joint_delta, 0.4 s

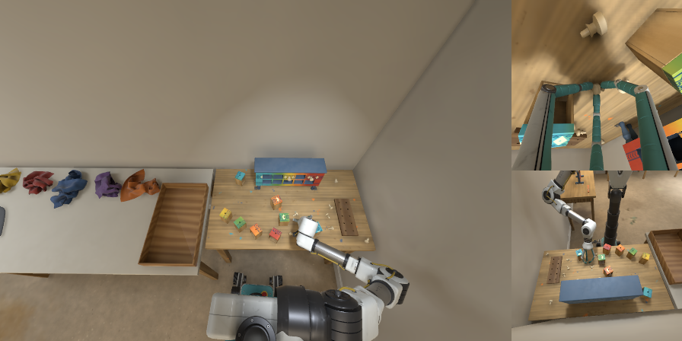R joints 23 52 -71 113 15 -69 55, 480 -257 816, 39 -10 -91, 89 28 35, 18, tips 0 -15 198, 14 8 199, -14 8 199. Torso joints 529. Base. Camera 43 -4 2041, 54 5 -84, 8 -100 0

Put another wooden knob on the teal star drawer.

R497503500507498496503486t500504499i492496497m508496497 B500500500
